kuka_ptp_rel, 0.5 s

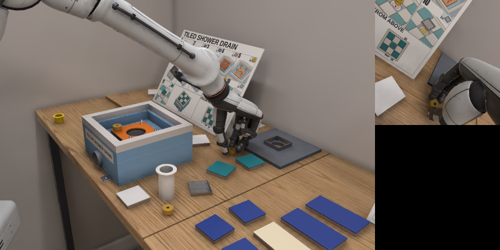R joints 64 32 92 6 23 -22, 409 -624 23, 0 0 -100, 54 -84 0, 14, tips 21 46 176, 34 79 178, 9 84 178, -14 59 80, -31 59 72. Torso joints 458. Base. Camera -486 -464 492, 91 -4 -41, -3 -100 1

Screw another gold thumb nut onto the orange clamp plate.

PTP_REL {A1 1.22, A2 -1.95, A3 -2.38, A4 4.92, A5 6.76, A6 -12.67}
GRIP(0.3)
SET_ring({ring_x -0.9, ring_y 1.4, ring_z -0.6})
